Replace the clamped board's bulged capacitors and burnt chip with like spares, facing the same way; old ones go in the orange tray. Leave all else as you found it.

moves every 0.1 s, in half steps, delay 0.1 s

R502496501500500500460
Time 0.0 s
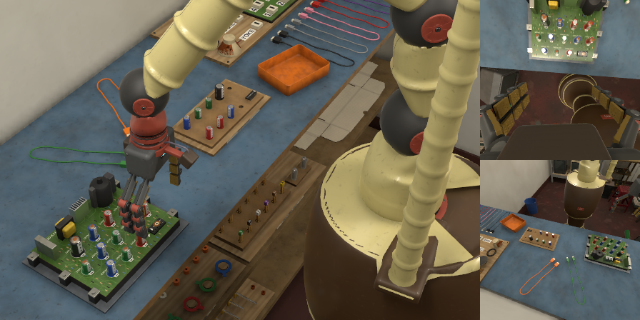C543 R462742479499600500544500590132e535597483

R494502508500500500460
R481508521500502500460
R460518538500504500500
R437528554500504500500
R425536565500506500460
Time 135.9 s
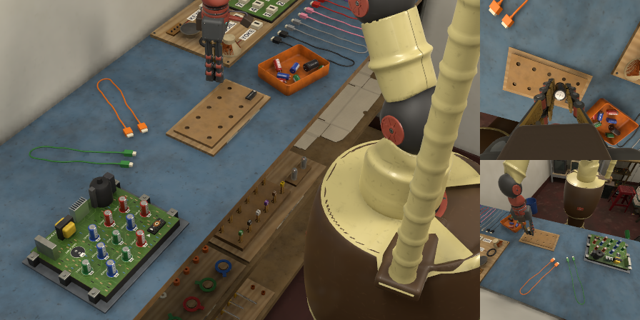C543 R487766623499600501520499598023e532628556

R441492383
R440492382
R440492382
R440494382
R438494381
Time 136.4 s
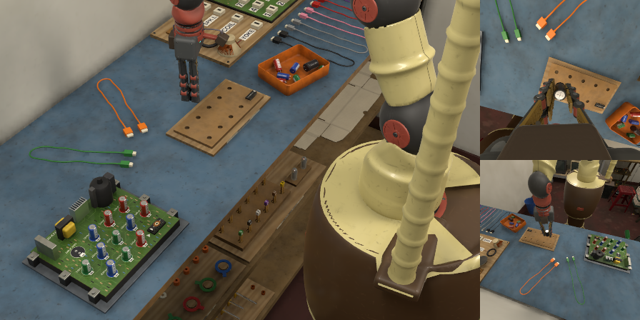C543 R471763595500600501520499598023e526620541

R437492383
R437494383
R439494384
R439494384
R439494384
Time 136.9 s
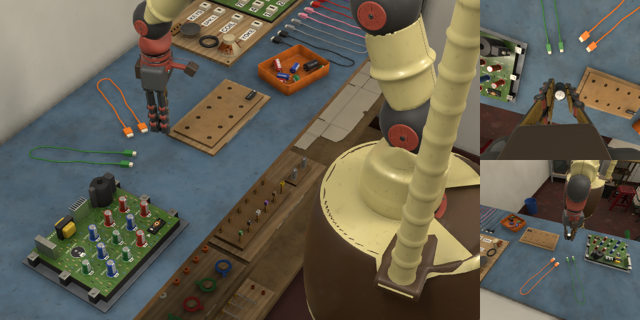C543 R454762561500600501520499598023e516617522

R439494384
R439494384499500502500
R439494384
R439494384
R437494385
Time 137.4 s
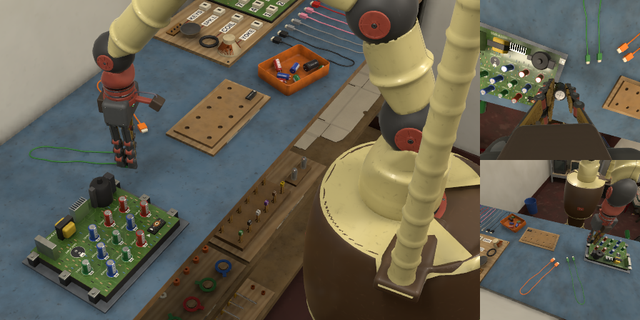C543 R439762534500600502520499598023e510617509

R439494386
R437494385
R438496388
R446500398
R454512414
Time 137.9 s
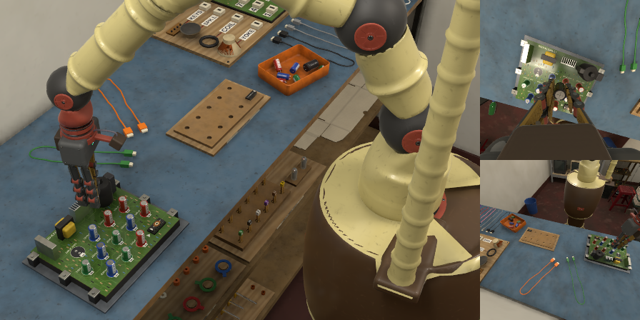C543 R423761503500600501520499598023e502622494

R469536443
R482558469
R495566489
R499558497
R503546499
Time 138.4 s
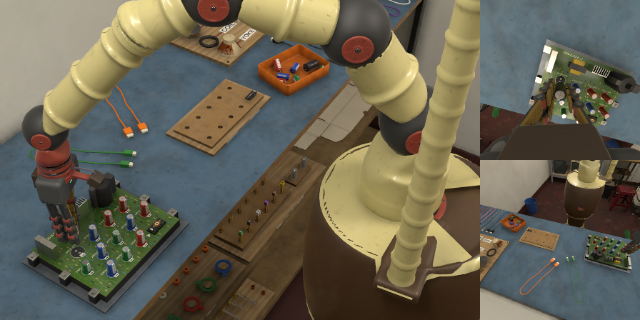C543 R415772489500600501520499598023e494631488

R504534501
R503516502
hold
R502496501
hold
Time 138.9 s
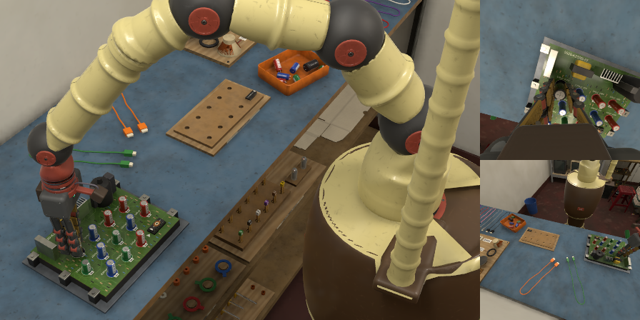C543 R415780489499600500520500598023e491636488

hold
hold
R503496502
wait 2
R503494502
hold
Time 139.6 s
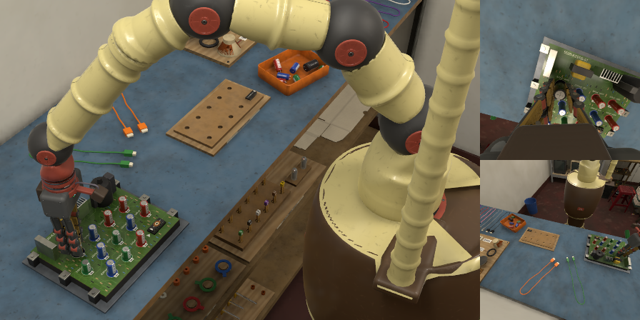C543 R415780490499600500520500598023e491636488

hold
R503500502
R503502502
R503504502
R502504501
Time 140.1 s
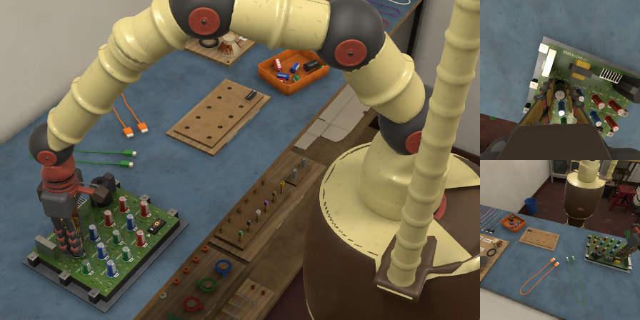C543 R415781490499600500520500598023e491636488

R502504501
R503502499
R503502499
R504502501
hold
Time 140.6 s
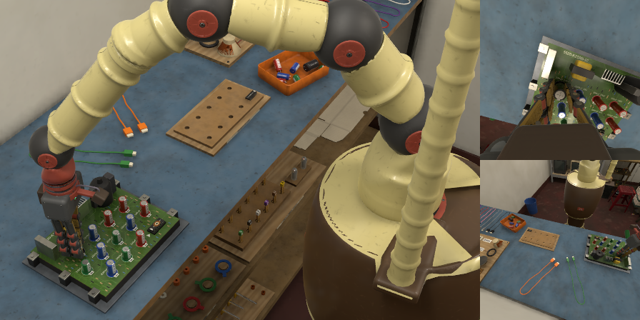C543 R415783490499600500520500598023e490637488

hold
R502496501
hold
R502498501
R504504501
R504512501
R504518501
R506522502
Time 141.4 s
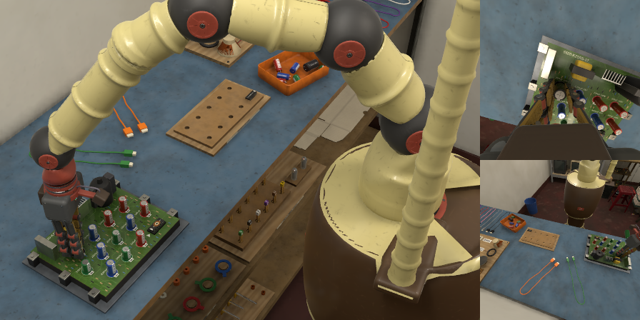C543 R415783490499600500520500598023e490638488

R506522502
hold
hold
hold
R502504501
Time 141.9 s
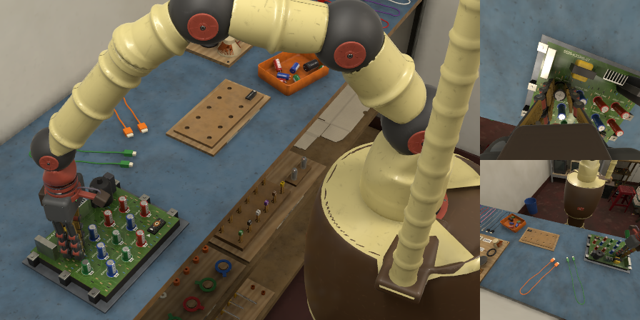C543 R416784490499600500520500598023e489639488

R502494501500500500512
R502490501
hold
hold
hold
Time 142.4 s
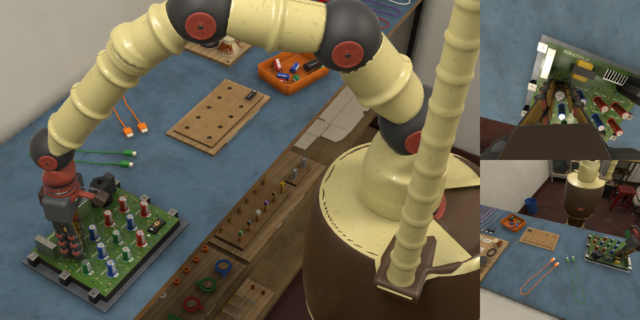C543 R415784490500600500520500598024e490638488

hold
hold
hold
R502494501
R502476501
R502454501
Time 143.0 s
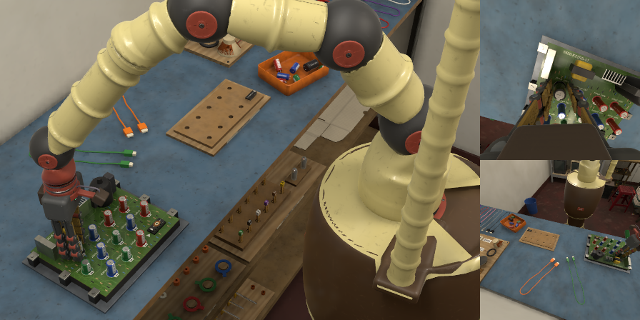C543 R415783490499600500520500598035e490638488

R506430502
R514422505500504500486
R533438512500526500500
R550466522500550500500
R558486525500568500500
